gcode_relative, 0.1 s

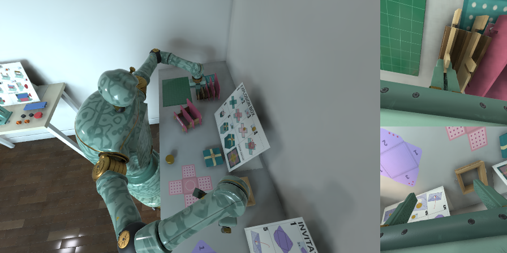R 554 -364 1080, 0 0 -100, 0 100 0, 110. L 436 458 819, 0 0 -100, 99 17 0, 3. Base. Camera 493 -461 1727, -9 56 -82, 100 5 -7

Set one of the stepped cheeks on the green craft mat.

T2 G91 G1 X0.0 Y0.0 Z9.0 A0.0 B0.0 C0.0 S0.5
